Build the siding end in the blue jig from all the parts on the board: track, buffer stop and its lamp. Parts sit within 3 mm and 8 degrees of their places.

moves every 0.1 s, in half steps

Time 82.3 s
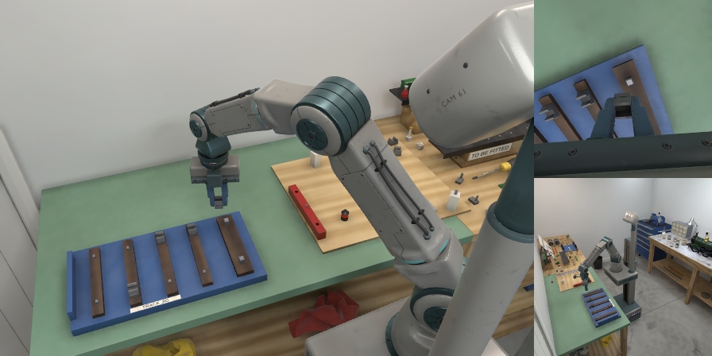C540 R471690449501600501600499504019e526593391

R424498427500490502500
R424498429500490500500
R424500429500490500500
R424500429500490500500
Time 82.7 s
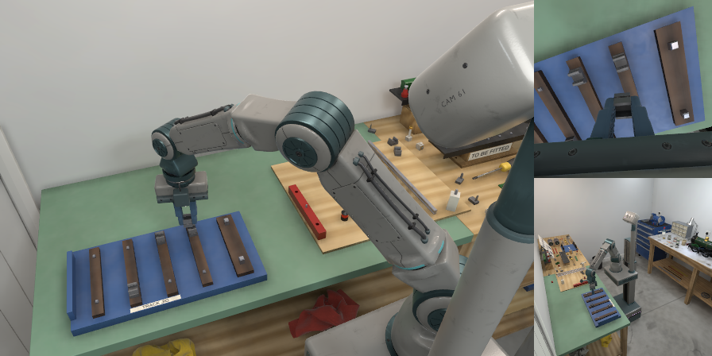C540 R452689431500600501599499512019e520596384

R424500427500488500500e463526469
R422500427500488500500e461530470
R422500427500490500500e461534474
R424502429498490502500e460538476
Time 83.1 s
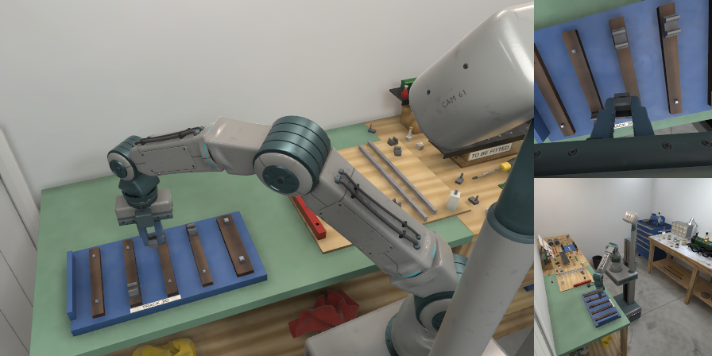C540 R437689417501600501598499520019e511602378

R424504429498490502500e460542478
R424504429500490500500
R424506429500488500500
R424512429500488502500
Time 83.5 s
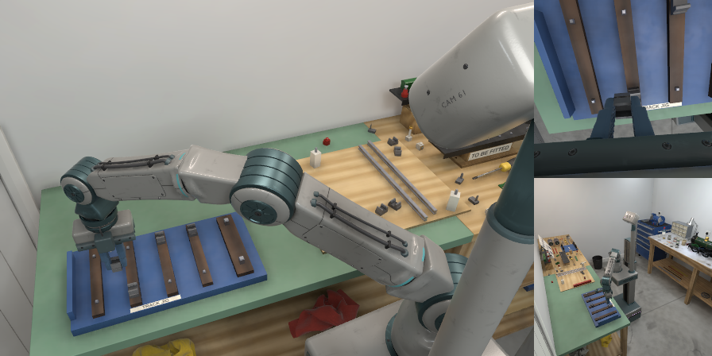C540 R417691399500600501596499529019e502613374

R434528438500490502500
R446544452500490500500
R470552474
R491548491
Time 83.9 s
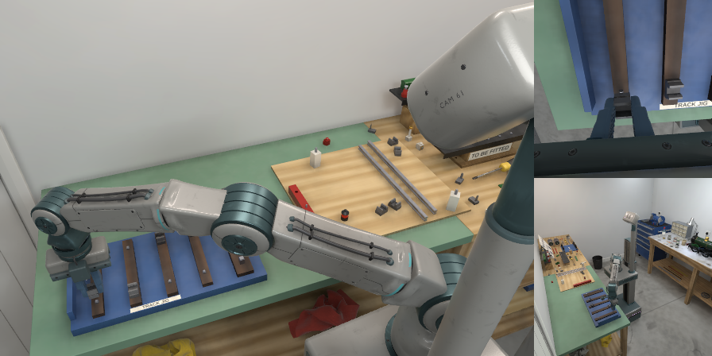C540 R408701390501600501594499534019e493628371

R502528500
hold
R500500500
hold
R500500500
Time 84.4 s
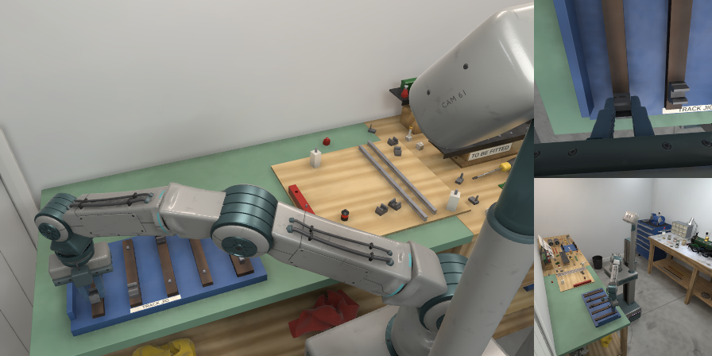C540 R408703390500600501594499534019e493629371

R498508500
R494516503498502502500
R496518503
R500516502500500500500
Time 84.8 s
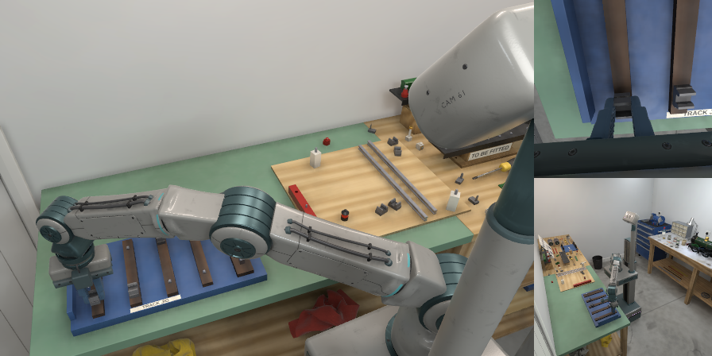C540 R407706391499600501594501533019e492630372

R500512500
R500510500
R500506500
hold
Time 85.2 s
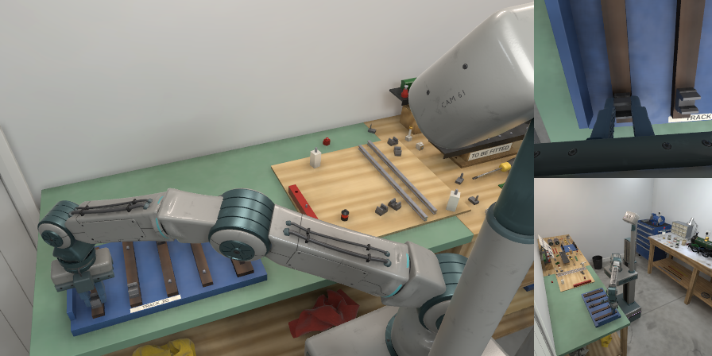C540 R407708391500600501594500533019e492632372

hold
hold
R500500500500500500510
hold
hold
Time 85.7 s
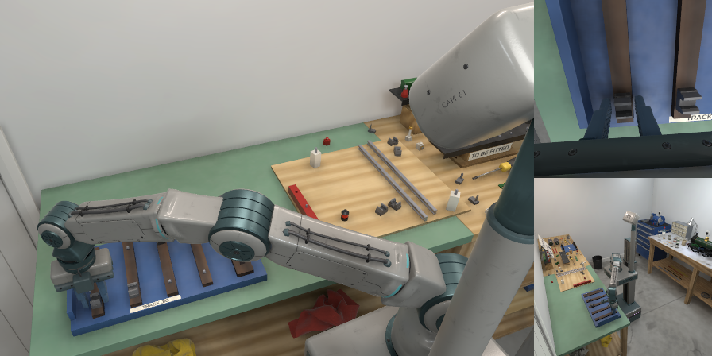C540 R407709390500600501594500533029e492632372

hold
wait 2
R502472502
R511450504500502500500
R546452519500510500500
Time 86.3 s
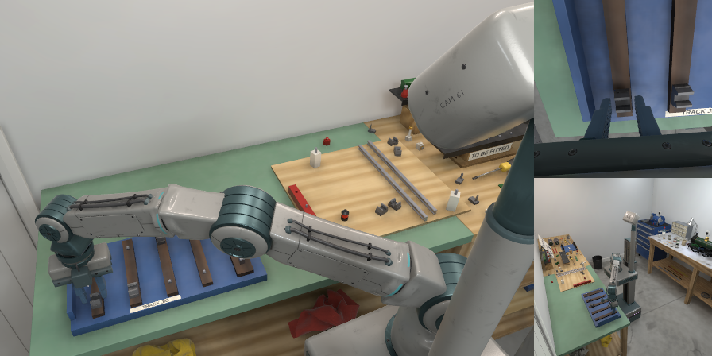C540 R408703391500600501594500533029e493629372

R581472536500516500503
R600484543500520500500
R604492544500522500500
R602496545500522498500
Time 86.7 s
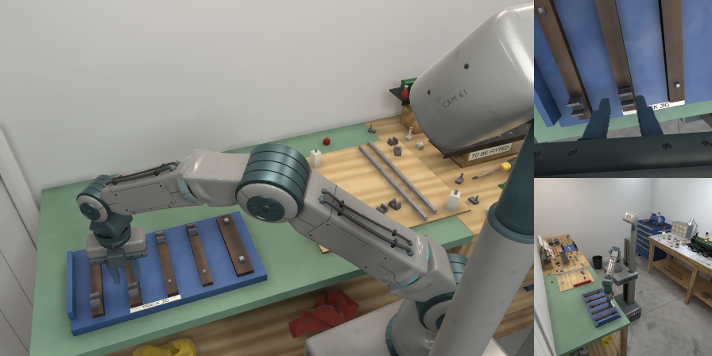C540 R427699399499600501598501519032e506608372

R604498546500520498500
R604500546500520498500e553446502
R602498545500520500500
R600498543500520500500
